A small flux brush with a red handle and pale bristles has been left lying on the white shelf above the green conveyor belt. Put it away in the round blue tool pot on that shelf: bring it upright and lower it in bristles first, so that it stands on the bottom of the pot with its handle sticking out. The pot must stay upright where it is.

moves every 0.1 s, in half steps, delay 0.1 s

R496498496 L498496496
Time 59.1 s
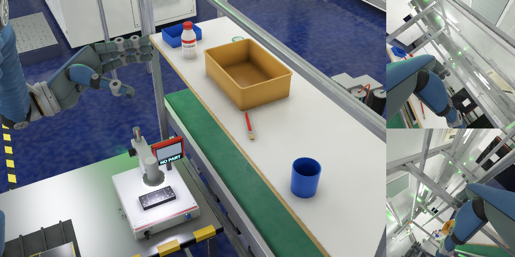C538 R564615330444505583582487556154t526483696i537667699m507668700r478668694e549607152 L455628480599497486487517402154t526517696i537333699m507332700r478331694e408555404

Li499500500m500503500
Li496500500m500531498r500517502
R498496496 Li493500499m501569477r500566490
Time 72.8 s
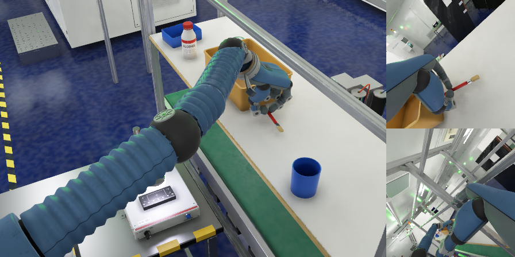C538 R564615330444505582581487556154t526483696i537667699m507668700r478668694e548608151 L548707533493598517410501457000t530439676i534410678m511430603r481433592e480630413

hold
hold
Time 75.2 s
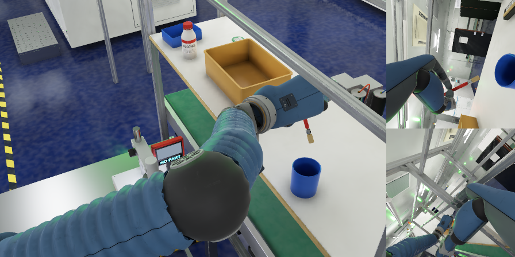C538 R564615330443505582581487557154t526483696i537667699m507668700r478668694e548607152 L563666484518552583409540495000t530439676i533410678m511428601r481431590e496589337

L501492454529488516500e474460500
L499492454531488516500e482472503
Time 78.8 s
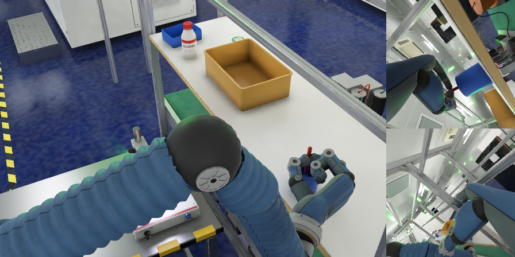C538 R565615330444505583582487556154t526483696i537667699m507668700r478668694e548608152 L564684451484486598401509485000t530440676i533411678m511428601r481431590e496595361

L496514500
Lt501488495i502512494
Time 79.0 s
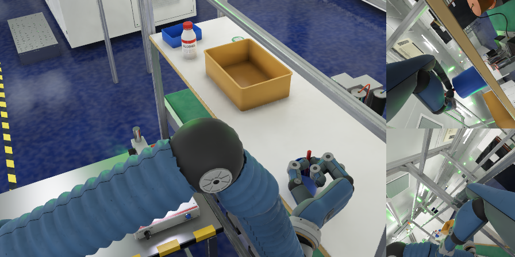C538 R565615330444505583582487556154t526483696i537667699m507668700r478668694e548608152 L564686451484485598401509486000t530440677i533411678m511428601r481431590e497597362

Lt501492497i501509496
Lt502491496i501509495
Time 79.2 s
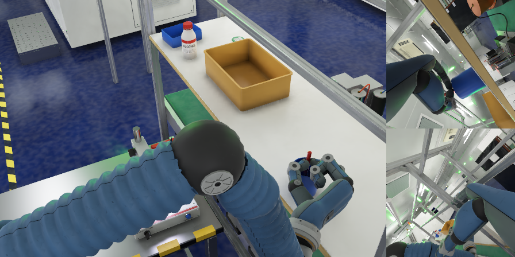C538 R565615329444505583581487556154t526483696i537667699m507668700r478668694e548608152 L564686451485485598401509486000t530439677i534411678m511428601r481431590e497598362

Lt502489496i501511494
Lt503488495i502512493
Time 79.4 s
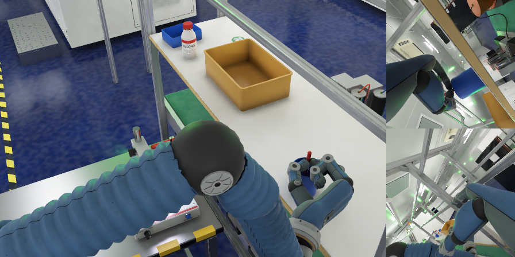C538 R565615329444505582581487556154t526483696i537667699m507668700r478668694e548608152 L564686451485485598401509486000t529439677i534411678m511428601r481431590e497598362

Lt502490496i502510495
Lt501497498i501503498
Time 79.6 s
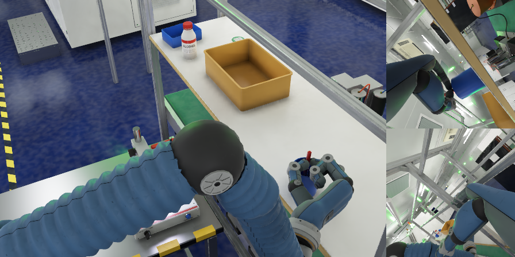C538 R565615330444505582581487556154t526483696i537667699m507668700r478668694e548608152 L564687451485486598401509486000t529439677i533411678m511428601r481431590e497598362

Lt500501500i500499500
Lt500503500i500498500
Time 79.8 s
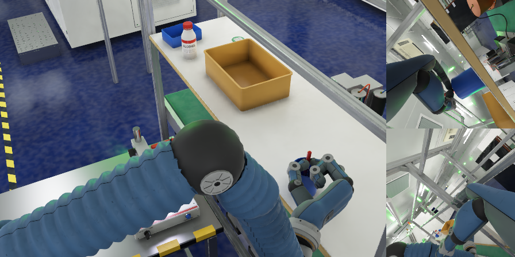C538 R565615329444505582581487556154t526483696i537667699m507668700r478668694e548608152 L564687451485486598401509486000t529439677i533411678m511428601r481431590e497597362

Lt500504500i499496500
Lt500506500i499495500m500501505r500502505
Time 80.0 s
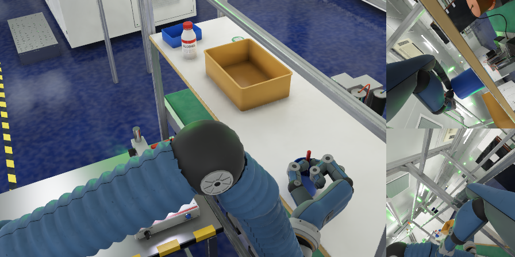C538 R565615330444505582581487556154t526483696i537667699m507668700r478668694e548608152 L564687451485486598401509486000t529440677i533410678m511428601r481431590e497598362

Lt500504499m500502511r500502508
Li500498500m500503512r500502508
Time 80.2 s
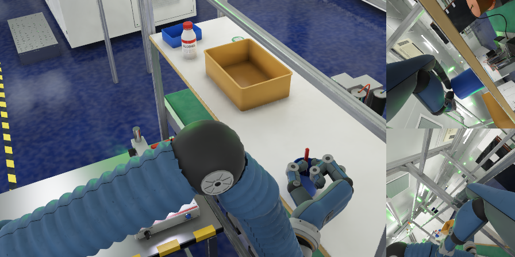C538 R565615330444505582581487556154t526483696i537667699m507668700r478668694e548608152 L564687451485486598401509486001t529444677i533407678m511428602r481432591e497598362

L496496500t501502499i500497500m500503507r500501509
L496490496t500504500i499495500m500501505r500502508
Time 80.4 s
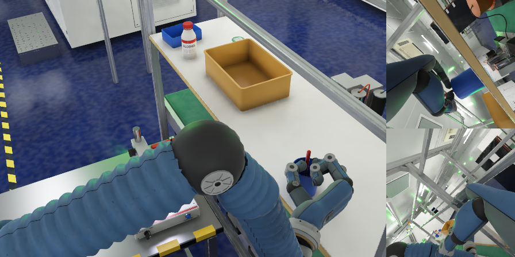C538 R565615329444505582581487556154t526483696i537667699m507668700r478668694e548608152 L564687451485486598401509486002t529446676i532405678m511430611r481434598e497598362

L499482488t500504500m500500504
L500472478r500501503
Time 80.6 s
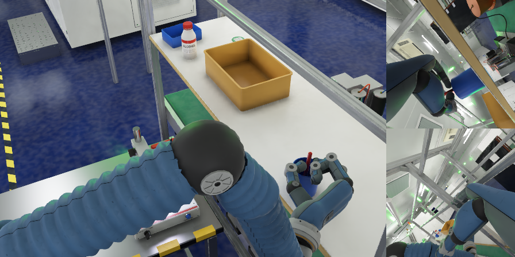C538 R565615329444505582581487556154t526483696i537667699m507668700r478668694e548608152 L564687450485486598401509486004t529447676i532402678m511432615r482435604e497597362

L503464466i500499500m500499503
L504458452e493480487
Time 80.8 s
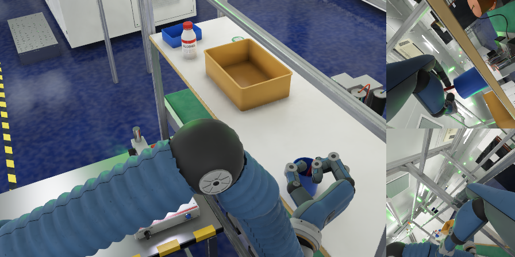C538 R565615330444505582581487556154t526483696i537667699m507668700r478668694e548608152 L564685449485486598401509486008t529450676i532400678m511431617r482436606e496595360

L505454434m500499502e488478503
L508448416e488476493
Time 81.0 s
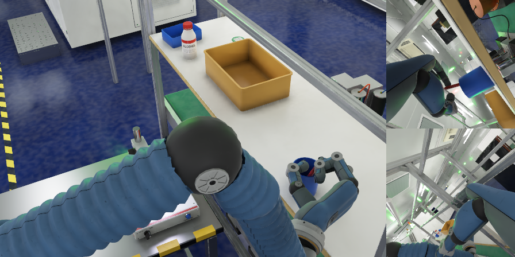C538 R565615329444505582581487557154t526483696i537667699m507668700r478668694e548608152 L565681445485486598401509486009t529450676i532400678m511431619r482436606e495592358

L509446406e492476475
L508450414e496484480
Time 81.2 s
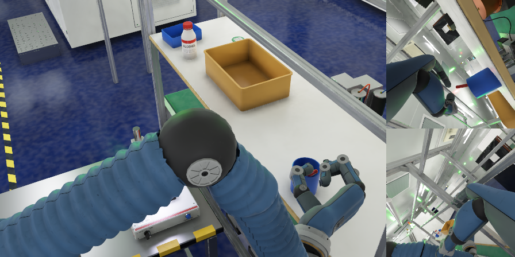C538 R565615329444505582581487557154t526483696i537667699m507668700r478668694e548607152 L566677437485486598401509487009t529450676i532399678m511430619r482436606e493589358

L507460432e496494502
L503476464e501506514
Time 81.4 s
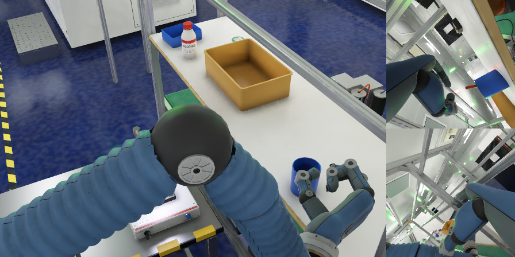C538 R565615329444505582581487557154t526483696i537667699m507668700r478668694e548607152 L567672428486486598401509487009t529450676i532399678m511430619r482436606e492585355

hold
L496496504
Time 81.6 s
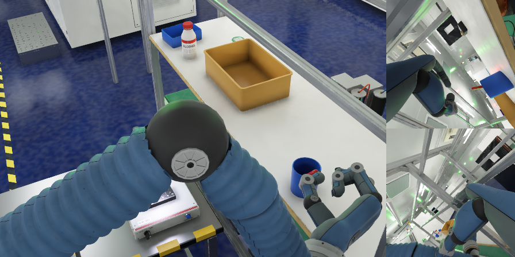C538 R565615329444505582581487557154t526483696i537667699m507668700r478668694e548607152 L568670423485487598401509486009t529450676i532399678m511430619r482436606e490584356

hold
hold
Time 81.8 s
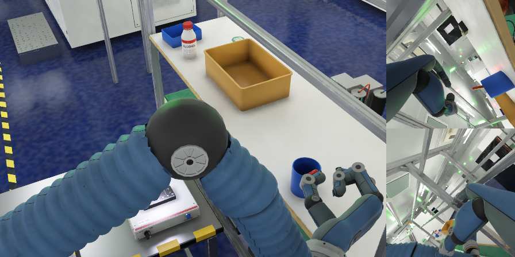C538 R565615330444505582581487556154t526483696i537667699m507668700r478668694e549607152 L568670424485486598401509486009t529450676i532399678m511430619r482436606e490584357

hold
hold
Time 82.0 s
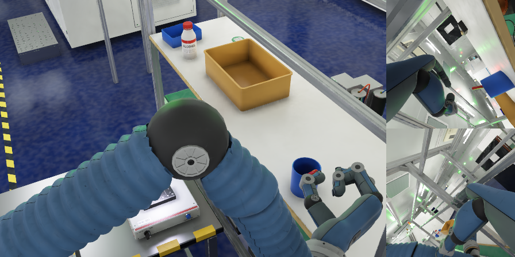C538 R565615330444505582581487557154t526483696i537667699m507668700r478668694e549608152 L568670424485486598401509486009t529450676i532399678m511430619r482436606e491584357

L496496500
hold
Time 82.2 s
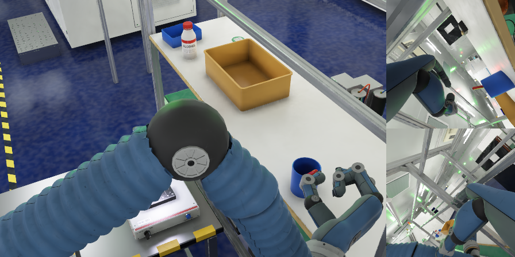C538 R565615329444505582581487556154t526483696i537667699m507668700r478668694e548608152 L568669423485486598401509486009t529450676i532399678m511430619r482436606e491584356

hold
L496498500
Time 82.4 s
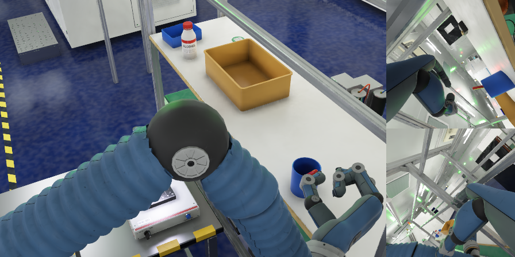C538 R565615329444505582581487556154t526483696i537667699m507668700r478668694e548608152 L568669423485486598401509486009t529450676i532399678m511430619r482436606e491584356

hold
hold
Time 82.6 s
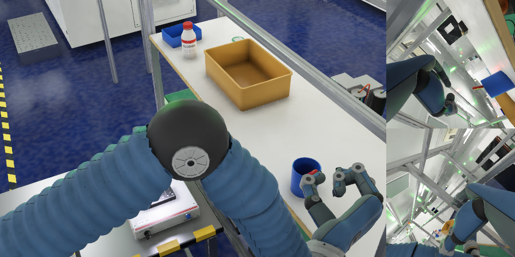C538 R565615330444505582581487556154t526483696i537667699m507668700r478668694e548608152 L568669423485486598401509486009t529450676i532399678m511430619r482436606e491584356

hold
hold
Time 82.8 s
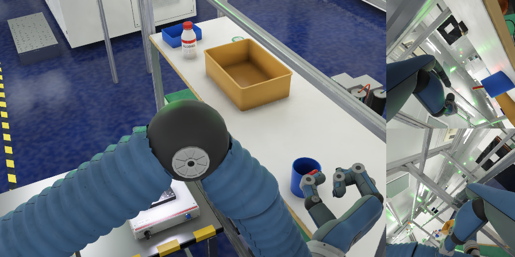C538 R565615330444505582581487556154t526483696i537667699m507668700r478668694e548608152 L568669423485486598401509486009t529450676i532399678m511430619r482436606e491584356

hold
hold
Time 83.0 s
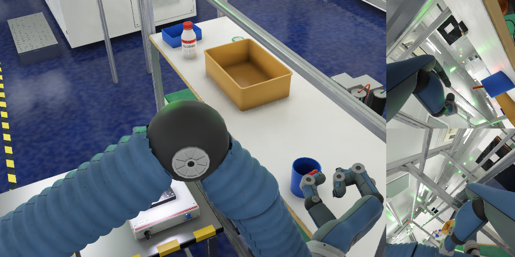C538 R565615329444505582581487556154t526483696i537667699m507668700r478668694e549608152 L568669423485486598401509486009t529450676i532399678m511430619r482436606e491584356

hold
L496496502
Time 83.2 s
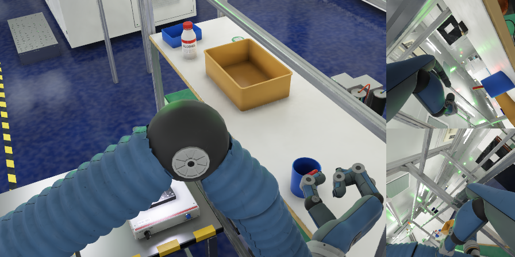C538 R565615329444505582581487556154t526483696i537667699m507668700r478668694e548608152 L568669423485486598401509486009t529450676i532399678m511430619r482436606e491584356

hold
hold
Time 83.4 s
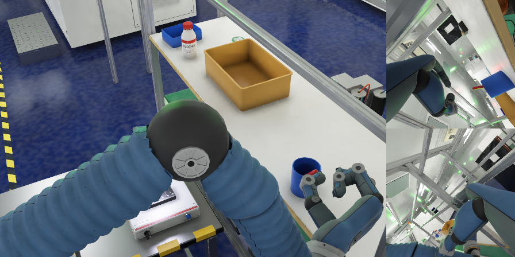C538 R565615330444505582581487556154t526483696i537667699m507668700r478668694e549608152 L568669423485486598401509486009t529450676i532399678m511430619r482436606e491584356

hold
